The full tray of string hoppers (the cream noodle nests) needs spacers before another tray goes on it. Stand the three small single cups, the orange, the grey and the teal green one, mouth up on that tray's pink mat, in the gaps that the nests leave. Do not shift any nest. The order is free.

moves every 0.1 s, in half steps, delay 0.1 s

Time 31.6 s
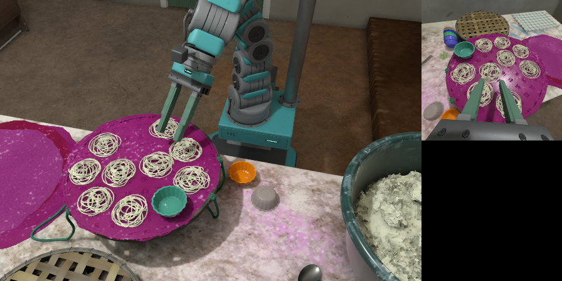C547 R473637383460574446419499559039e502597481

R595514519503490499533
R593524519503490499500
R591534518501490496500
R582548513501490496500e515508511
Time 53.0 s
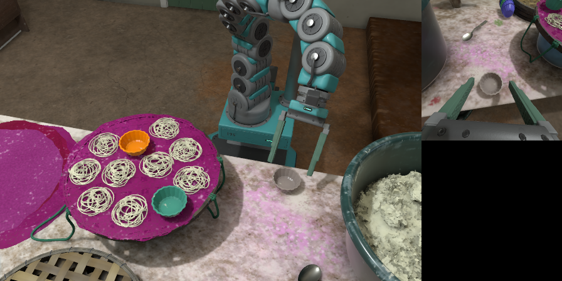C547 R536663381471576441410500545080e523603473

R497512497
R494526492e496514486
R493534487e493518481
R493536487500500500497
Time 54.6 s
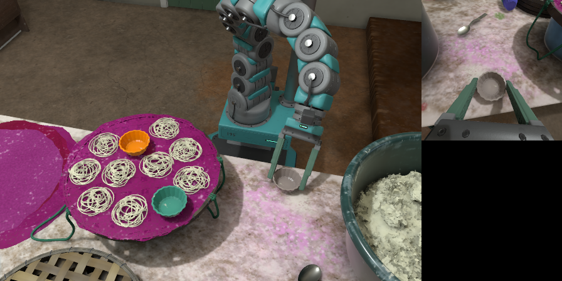C547 R535673377470575441411500545063e522608468

hold
R492480504
R483458507
R464438514
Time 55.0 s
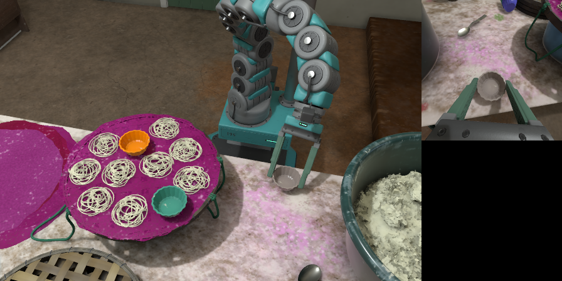C547 R534670378470575441411500545062e522607469

R446428519
R430426522
R423430526
R418434527e444492533
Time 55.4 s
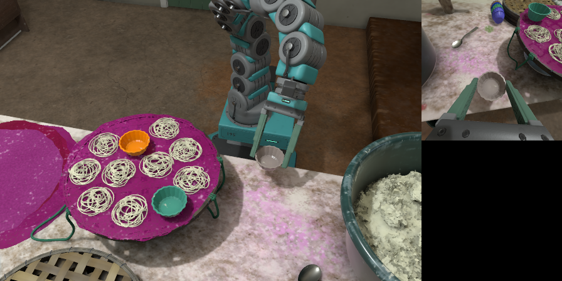C547 R521655382471576441410500545062e514603475

R417440524
R413446525
R410446526
R409448524
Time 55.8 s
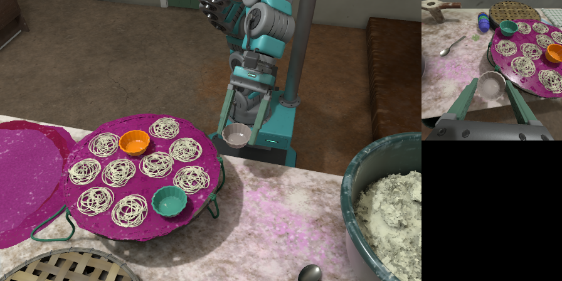C547 R503643387471576441410500544062e502601483

R409452524
R406460525
R402464526e454504521
R400470523
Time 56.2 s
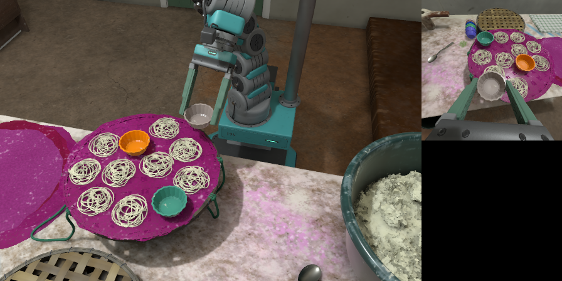C547 R482633392471576441411500545062e492600489

R399478521
R397488522
R400502523
R410518520
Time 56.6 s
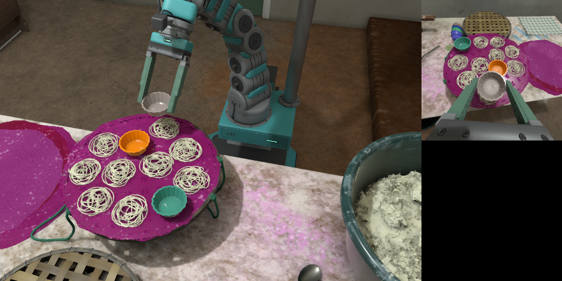C547 R460629397471576441410500544062e482602492

R424530516
R453530510
R479526506e475524507
R495514503
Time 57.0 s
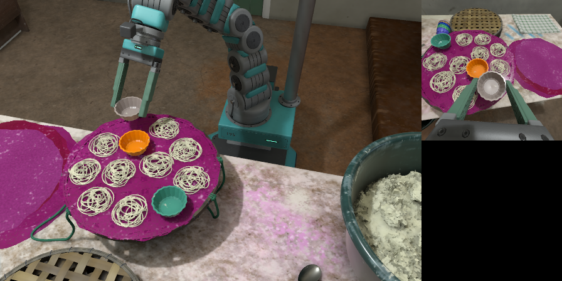C547 R447636400471575441411500545062e474608496

R499506502
hold
hold
hold
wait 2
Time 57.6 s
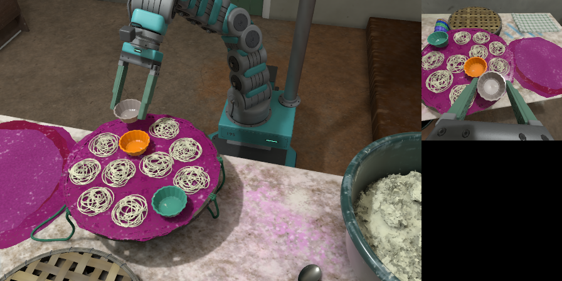C547 R446637400470575441411500545062e472610496

R503500499
hold
R502498501
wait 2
R500508500
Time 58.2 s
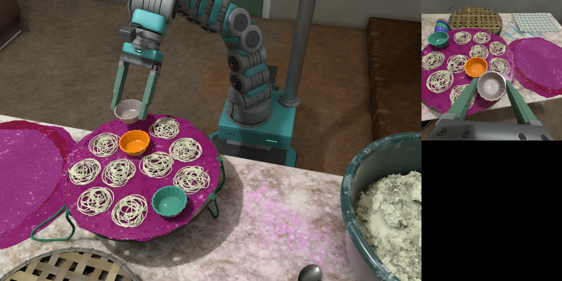C547 R446637400470575441411500545062e472610496

R500516500
R500520500
R500520500
R500518500
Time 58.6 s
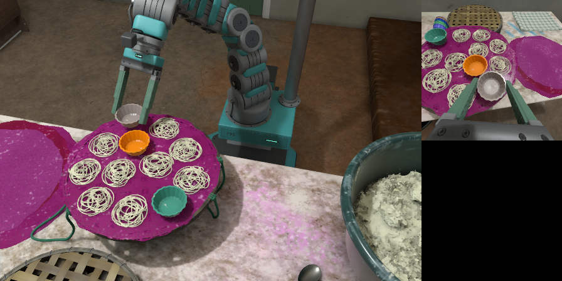C547 R446641400470575441411500545062e471612496

R500514500
R500510500
R500506500500500500510
hold
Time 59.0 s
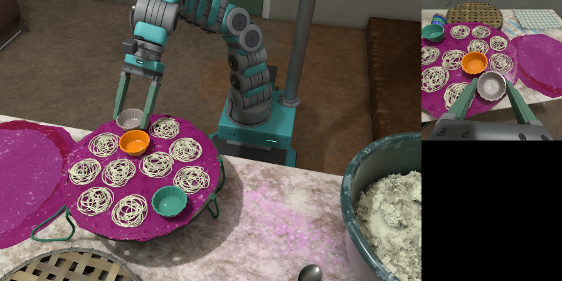C547 R446644400470575441411500545062e470614497

hold
hold
hold
hold
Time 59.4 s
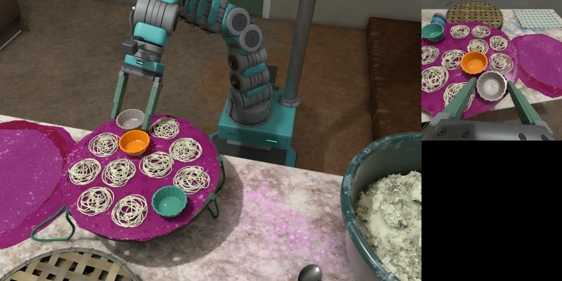C547 R446644400470575441411500545072e470614497

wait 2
R503478505
R507456511500500500508
R513434525
R521422540
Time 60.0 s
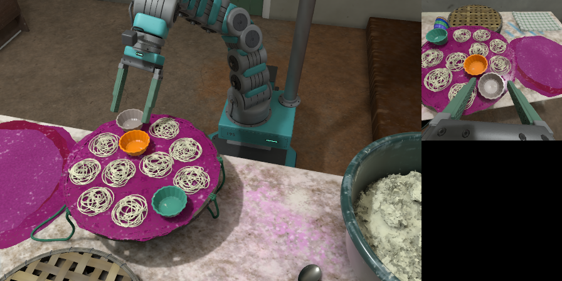C547 R447638401471576441411500545072e471611497

R525420548
R523430547
R518450537
R512466523
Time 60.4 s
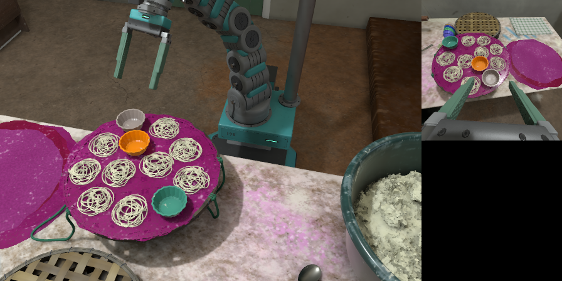C547 R452622411470575441411500545080e476601503

R507484511
R503496505
hold
hold
